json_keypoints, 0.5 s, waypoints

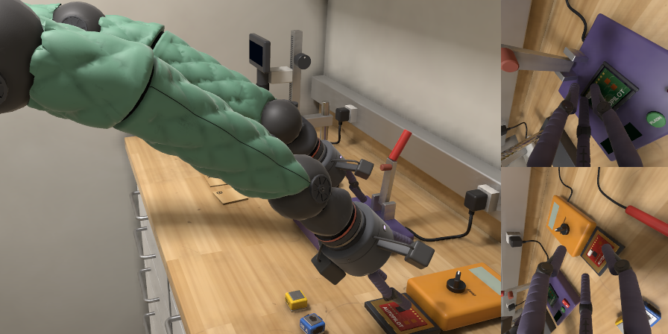R 756 -234 88, 69 4 -72, -36 -85 -39, 58. L 833 33 63, 67 3 -75, -38 -84 -38, 20. Camera 357 -755 539, 29 86 -41, 95 -32 0
{"right": {"points": [673.6, -239.0, 175.0, 770.6, -200.9, 103.7, 742.3, -267.2, 72.9]}, "left": {"points": [753.1, 29.6, 152.5, 825.5, 16.7, 55.6, 840.6, 50.1, 70.5]}}

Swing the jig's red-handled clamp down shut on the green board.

{"right": {"points": [649.4, -258.0, 198.1, 745.3, -220.0, 125.5, 716.7, -286.0, 95.2]}, "left": {"points": [753.1, 29.6, 148.5, 822.6, 10.3, 48.8, 843.5, 56.4, 69.4]}}
